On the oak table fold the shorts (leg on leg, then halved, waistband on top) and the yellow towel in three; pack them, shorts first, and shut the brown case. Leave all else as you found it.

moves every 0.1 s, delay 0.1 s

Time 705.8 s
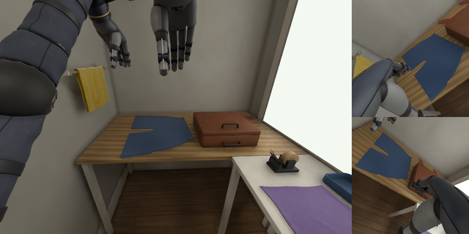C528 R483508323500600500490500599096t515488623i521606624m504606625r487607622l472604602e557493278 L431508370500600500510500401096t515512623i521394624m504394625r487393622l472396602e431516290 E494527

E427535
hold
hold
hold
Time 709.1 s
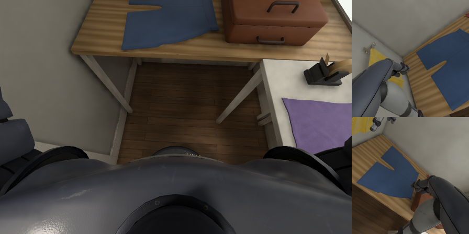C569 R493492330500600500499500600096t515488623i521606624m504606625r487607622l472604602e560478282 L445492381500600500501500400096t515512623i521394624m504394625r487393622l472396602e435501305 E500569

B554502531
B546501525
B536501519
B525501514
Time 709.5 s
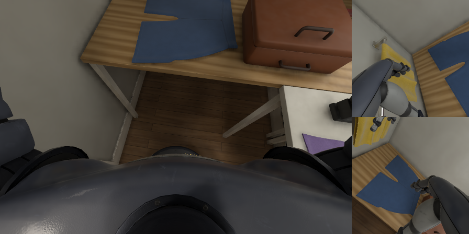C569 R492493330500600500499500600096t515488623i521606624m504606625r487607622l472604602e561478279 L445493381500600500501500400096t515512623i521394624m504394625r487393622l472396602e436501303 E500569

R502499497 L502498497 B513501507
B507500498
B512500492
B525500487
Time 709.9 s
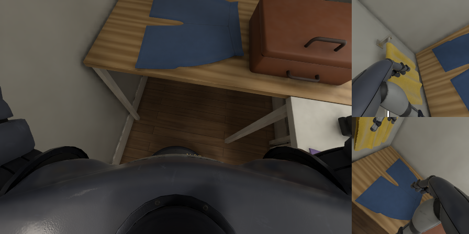C569 R493492330500600500499500600096t515488623i521606624m504606625r487607622l472604602e562478278 L445492381500600500501500400096t515512623i521394624m504394625r487393622l472396602e438501304 E500569

B537500482
B547499476
B556499471
L502500501 B562499469
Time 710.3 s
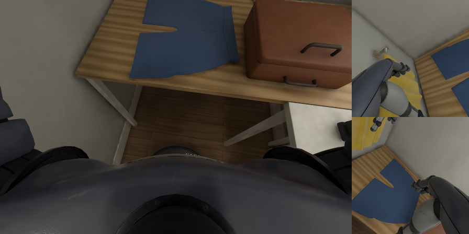C569 R493493330500600500499500600096t515488623i521606624m504606625r487607622l472604602e562478280 L445493381500600500501500400096t515512623i521394624m504394625r487393622l472396602e438501306 E500569

R502499499 B565498468
B566498466
L501500501 B565498468
B562498471
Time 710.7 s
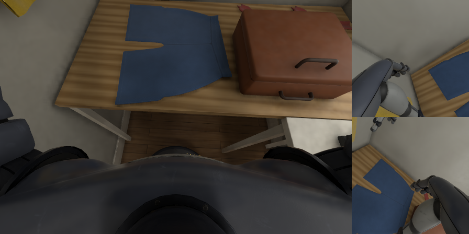C569 R493492330500600500499500600096t515488623i521606624m504606625r487607622l472604602e562478280 L445493381500600500501500400096t515512623i521394624m504394625r487393622l472396602e438500306 E500569

B556499473
B548499477
B538499481
L499498496 B527500487
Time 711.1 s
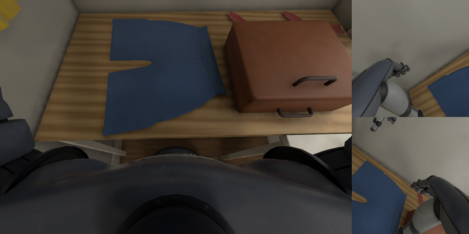C569 R493493330500600500499500600096t515488623i521606624m504606625r487607622l472604602e562478278 L445493381500600500501500400096t515512623i521394624m504394625r487393622l472396602e438500303 E500569

B515500494
hold
hold
hold
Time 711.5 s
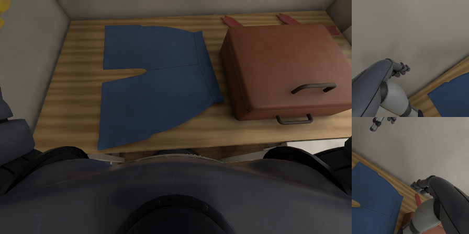C569 R493492330500600500499500600096t515488623i521606624m504606625r487607622l472604602e561478277 L445493381500600500501500400096t515512623i521394624m504394625r487393622l472396602e437500302 E500569

R500500500
hold
hold
hold
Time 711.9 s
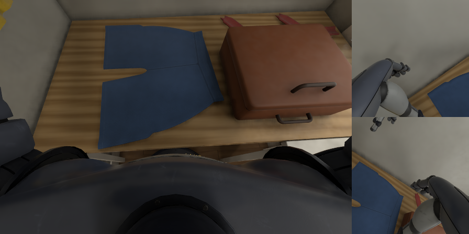C569 R493492330500600500499500600096t515488623i521606624m504606625r487607622l472604602e561478277 L445493381500600500501500400096t515512623i521394624m504394625r487393622l472396602e437501302 E500569

hold
hold
R500500500
E500498
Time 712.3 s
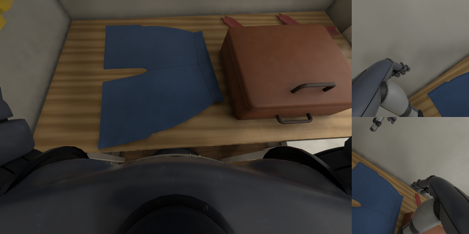C569 R493492330500600500499500600096t515488623i521606624m504606625r487607622l472604602e561478277 L445492381500600500501500400096t515512623i521394624m504394625r487393622l472396602e437501302 E500569

R500500500 E504481
E510453
E517424
E520409
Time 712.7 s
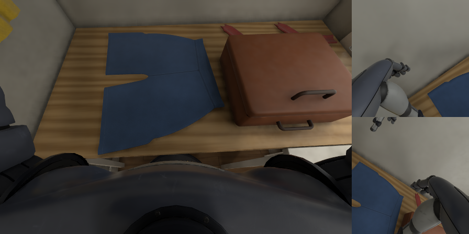C563 R495494329500600500501500600096t515488623i521606624m504606625r487607622l472604602e562480275 L448494381500600500499500400096t515512623i521394624m504394625r487393622l472396602e439502302 E501563

E519417
E512445
hold
hold
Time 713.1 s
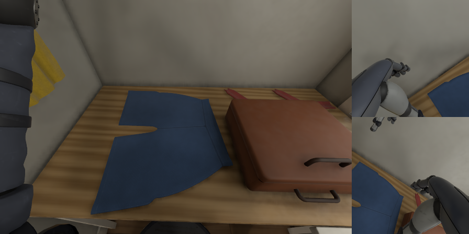C545 R502501326500600500509500600096t515488623i521606624m504606625r487607622l472604602e565486267 L459501382500600500491500400096t515512623i521394624m504394625r487393622l472396602e444509304 E505544

hold
hold
hold
hold
R502503503t500501500i500499500r500499500 L499504501t500499500i500501500r500501500
